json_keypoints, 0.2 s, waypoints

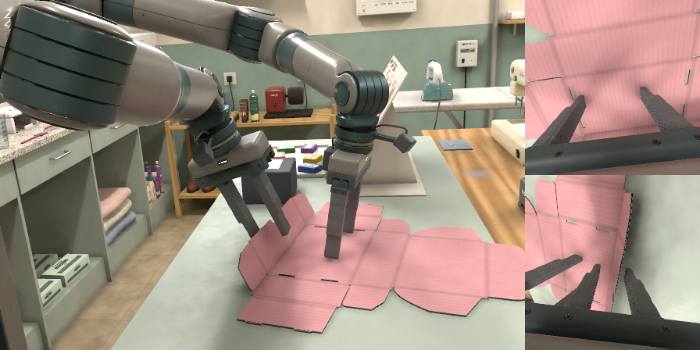R 546 39 54, 33 20 -92, -94 13 -31, 45. L 658 101 16, -16 2 -99, -14 -99 0, 100. Base. Camera 762 -779 406, -25 92 -29, 97 24 -7
{"right": {"points": [506.3, 15.3, 164.2, 576.8, 34.8, 63.8, 516.1, 43.2, 43.6]}, "left": {"points": [677.5, 98.1, 134.7, 650.2, 41.4, 16.3, 666.6, 160.1, 16.3]}, "base": [0.0, 0.0, 0.000]}

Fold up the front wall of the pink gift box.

{"right": {"points": [507.5, 15.4, 163.4, 566.1, 36.6, 59.0, 528.9, 41.8, 46.6]}, "left": {"points": [675.4, 98.4, 121.0, 646.1, 41.9, 2.9, 663.6, 160.6, 2.8]}, "base": [0.0, 0.3, 0.000]}
